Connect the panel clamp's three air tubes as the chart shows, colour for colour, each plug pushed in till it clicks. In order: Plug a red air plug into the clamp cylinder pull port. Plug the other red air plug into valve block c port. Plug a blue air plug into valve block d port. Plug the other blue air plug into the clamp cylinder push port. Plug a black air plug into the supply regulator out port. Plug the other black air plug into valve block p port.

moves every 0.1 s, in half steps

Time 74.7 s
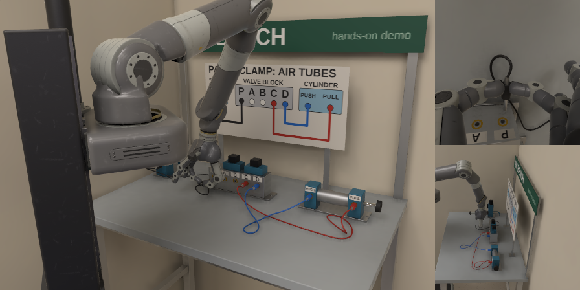C516 R482633582485598509416483551006t500483657i530595676m500512659r470595676e519487520

R511500510501506498500
hold
hold
hold
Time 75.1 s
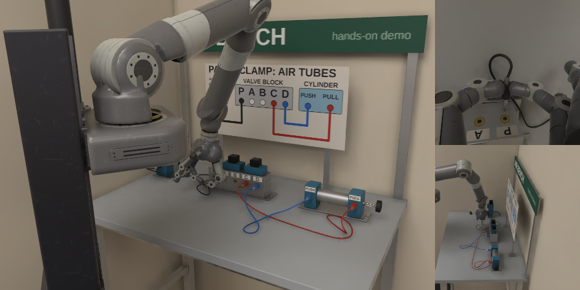C516 R483633582486598510416483552006t500483657i530595676m500512659r470595676e518487520

R506498514
R514498527499500502500
R516498526
R513500520
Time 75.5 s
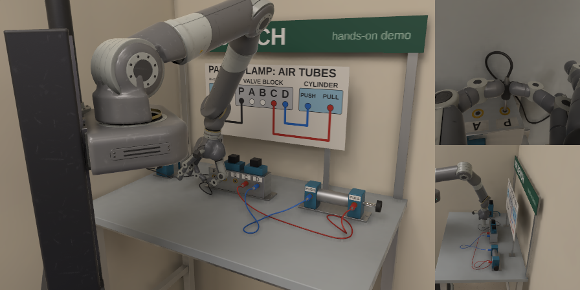C516 R485632587485598509416482552006t500483657i530595676m500512659r470595676e520490520

R511498519
R513498520
R515498520
R515498523503500499500
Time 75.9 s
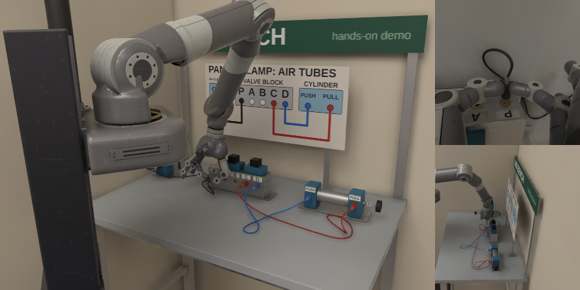C516 R487632591485598509416482552006t500483657i530595676m500512659r470595676e521493520

R514500522507502495500
R515498523513502491500
R515498523516504490500
R511498519516504490500
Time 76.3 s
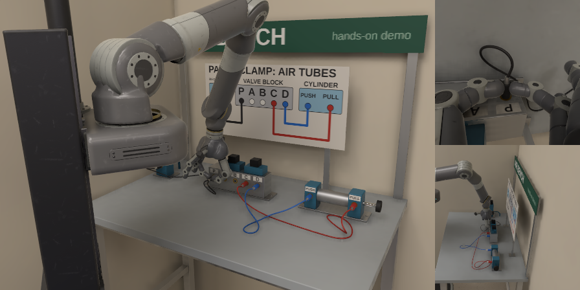C516 R489633594491598518416483552006t500483657i530595676m500512659r470595676e517489522

R509494513
hold
R509496513
hold
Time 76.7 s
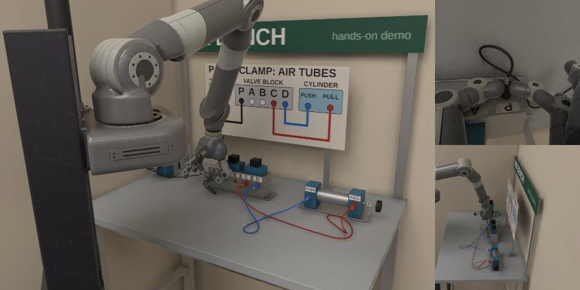C516 R489632594492598520416483552006t500483657i530595676m500512659r470595676e514486524

R507496512t500511493m500481488e496498503
R504498506t500504498m500493497e491494505
R499498502500500500500t500499500m500501500e488492505
R498500499t500498500m500502500e488490505
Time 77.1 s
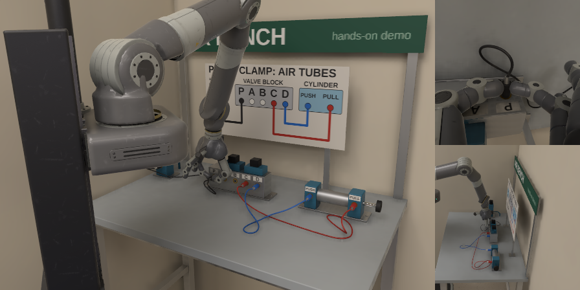C516 R489632594492598520416483552008t500482657i530595676m500514660r470595676e512485525

Rt500497500m500503500e490494506
R499500497t500496500m500504500
R496498494t500487501i500514492m500514500r500514492
R493490488t500484501i500517491m500515500r500517491
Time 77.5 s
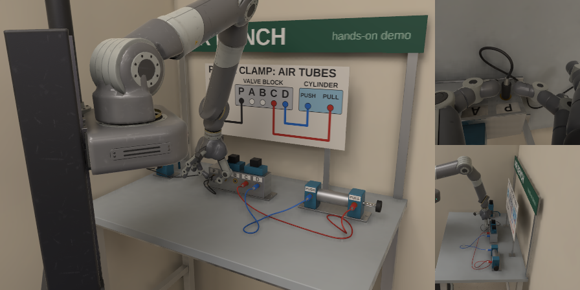C516 R489632593492598520416483552024t500475658i530601673m500522660r470601673e511483525

R490480480t500489500i500517490r500517490e487470496
R485464466499498502500t500495500i500515490r500515490e481452489
R477450456496498503500i500513490r500514490e485444477
R470438448491496505500i500510492e499444462
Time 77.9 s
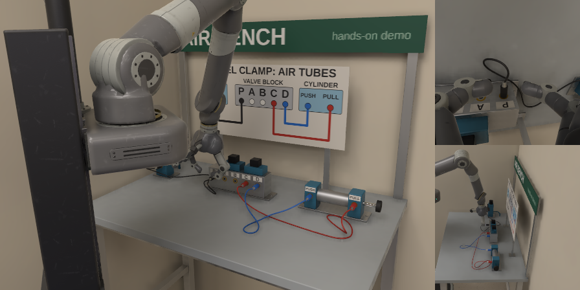C516 R484623585491598518416482551040t500467657i530620661m500531660r470621661e507473522

R465430445485496504500i500506495r500506495e508448455
R469434449484498501500
R478448458487500500500
R485464466488500501500r500501499
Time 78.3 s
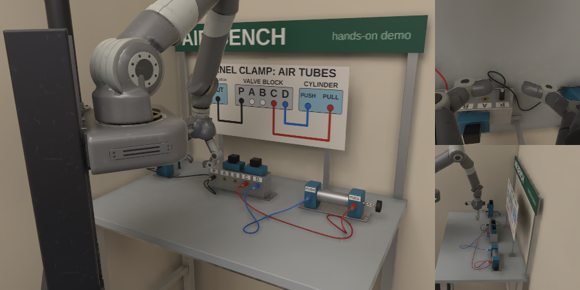C516 R478610574490599509415487552040t500467658i530624657m500531660r470624657e506462514

R493476474
R495488487
R497496496497500501500
hold
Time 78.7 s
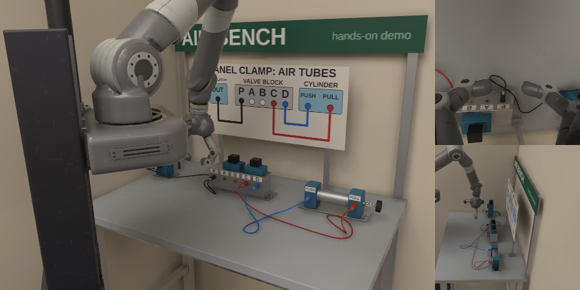C516 R477608571490599507415488552040t500467658i530624657m500531660r470625657e506460512

hold
hold
hold
hold
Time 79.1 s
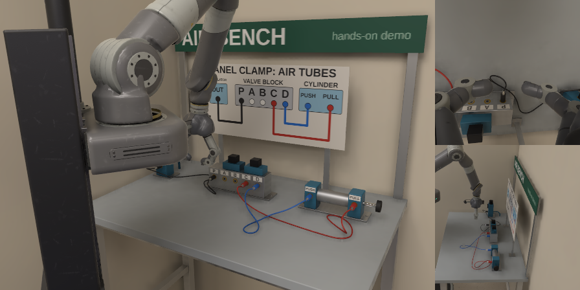C516 R478608571489599506416488552040t500467658i530624657m500531660r470625657e507460512

hold
hold
hold
hold
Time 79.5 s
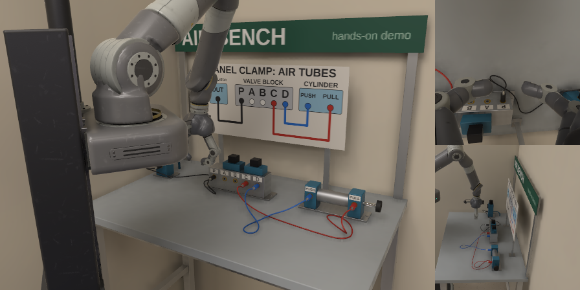C516 R478608571489599506416488552040t500467658i530624657m500531660r470625657e507460512

hold
hold
hold
hold
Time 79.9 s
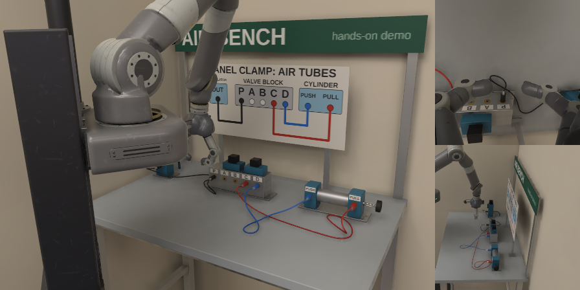C516 R478608572489599506416488552040t500467658i530624657m500531660r470625657e507460512

done
